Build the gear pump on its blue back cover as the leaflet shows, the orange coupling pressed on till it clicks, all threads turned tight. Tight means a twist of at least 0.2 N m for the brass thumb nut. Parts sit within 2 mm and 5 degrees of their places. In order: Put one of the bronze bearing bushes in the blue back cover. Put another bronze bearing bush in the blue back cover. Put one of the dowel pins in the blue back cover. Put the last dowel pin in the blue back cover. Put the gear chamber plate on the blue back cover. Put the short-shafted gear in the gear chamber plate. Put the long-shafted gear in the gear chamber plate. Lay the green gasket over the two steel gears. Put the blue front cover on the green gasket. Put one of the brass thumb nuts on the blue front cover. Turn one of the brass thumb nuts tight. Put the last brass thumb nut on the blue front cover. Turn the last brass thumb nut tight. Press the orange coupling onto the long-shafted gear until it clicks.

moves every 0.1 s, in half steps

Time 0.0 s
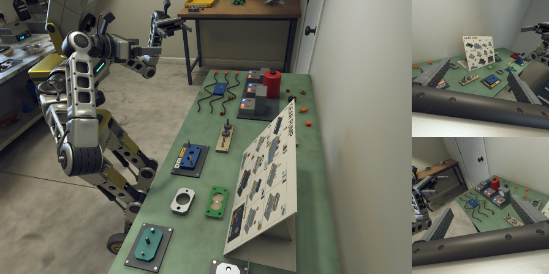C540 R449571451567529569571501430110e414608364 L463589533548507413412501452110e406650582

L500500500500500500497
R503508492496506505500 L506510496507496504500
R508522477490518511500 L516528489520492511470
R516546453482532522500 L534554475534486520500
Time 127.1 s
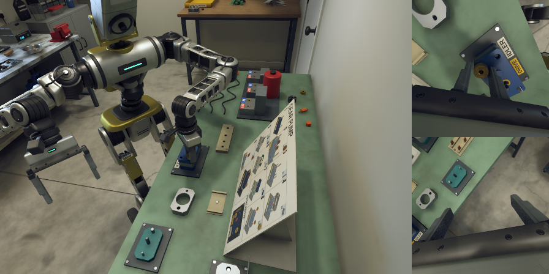C540 R407626353529588463420500439110e328606392 L476661414500600500447500585031e512607476

L499500502500388500500e499514502
L495500503499388502500
L496502499500388500500
L501500498500388500500
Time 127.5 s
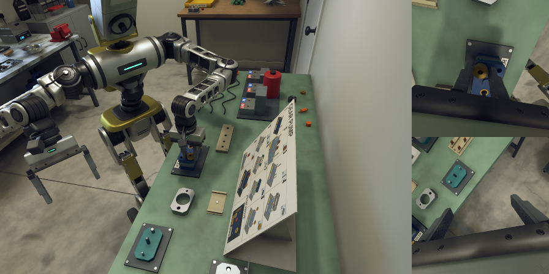C540 R407626353529588463420500439110e328606392 L475661414500600500402500520032e511609476

L500500500500394500500
L500500500500432500500
L500500500
hold
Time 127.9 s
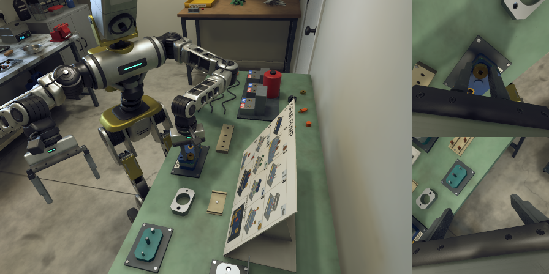C540 R407625353529588463420500439110e328606392 L475661414500600500402500480032e511610476

L502500501500500500485
hold
hold
hold
L502500501500506500500
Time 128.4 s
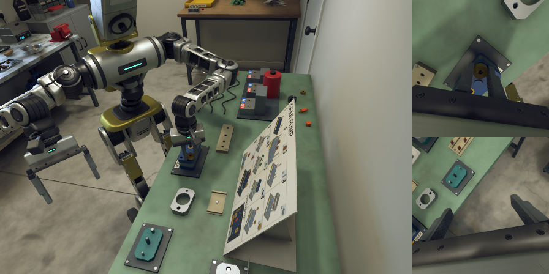C540 R407626353529588463421500439110e328606392 L475661414500600500402500480025e511610476

L502500501500538500490
L502500501500574500500
L502500501500592500500
L502500501500594500500
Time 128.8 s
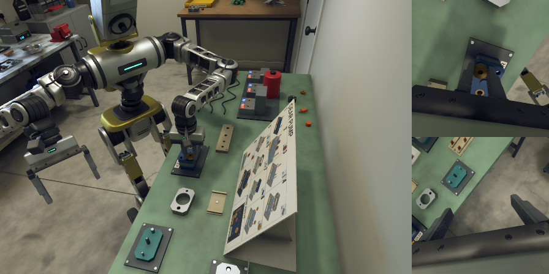C540 R407626353529588463421500439110e328606392 L475661414500600500403500523025e511609476

L502500501500596500500
L502500501500596500500
L502500501500596500500
L502500501500596500500
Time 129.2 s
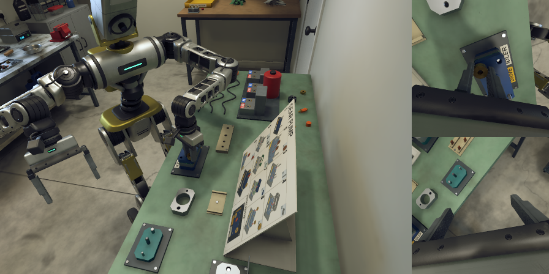C540 R407626353529588463421500439110e328606392 L475661414500600500433500574025e511608476

L502500501500596500500
L502500501500594500500
L502500501500594500500
L502500501500594500500
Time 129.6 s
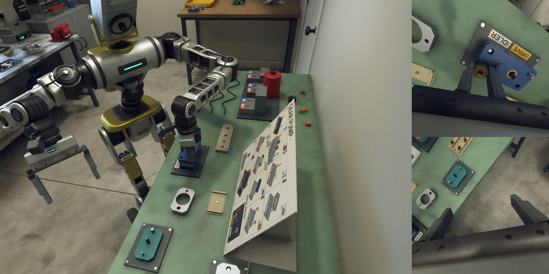C540 R407626353529588463421500439110e328606392 L475661414500600500504500600025e512607476

L502500501500586500500
L500500500499576502500
L502500501499572502500
L502500501500570500500
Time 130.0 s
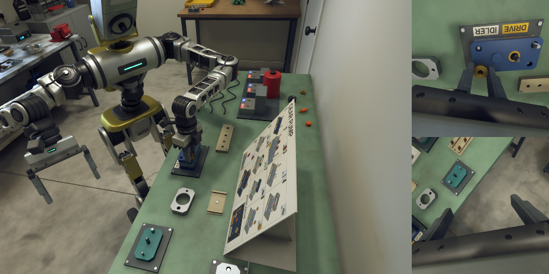C540 R407626353529588463421500439110e328606392 L475661414499600500557500582025e512606476

L499500502500570500500
L499500502500570500500
L499500502500570500500
L499500502501566498500
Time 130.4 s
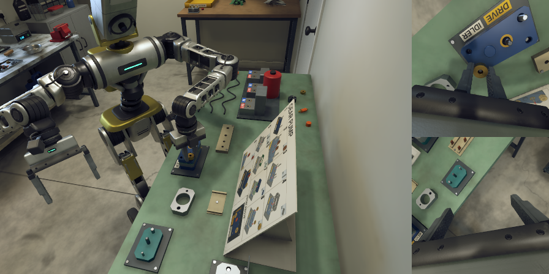C540 R407626353529588463421500439110e328606392 L475661414499600500589501546025e512605476

L499500502501544498500
L501500503500518500500
hold
hold
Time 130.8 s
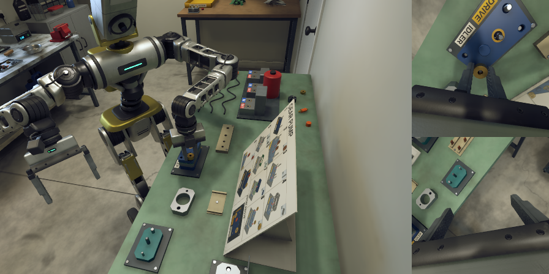C540 R407626353529588463421500439110e328606392 L475661414500600500596500527025e512605476

L502500501500530500500
L502500501500554500500
L502500501500542500500
hold
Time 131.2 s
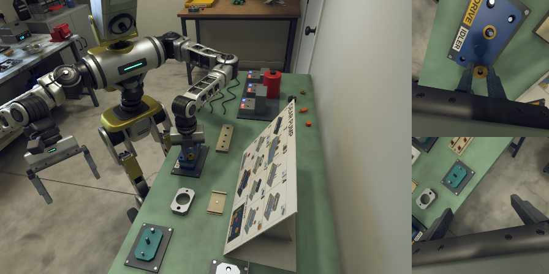C540 R407626353529588463421500439110e328606392 L475661414500600500600500504025e512605476

hold
hold
L502500501500502500510
L502500501500502500509
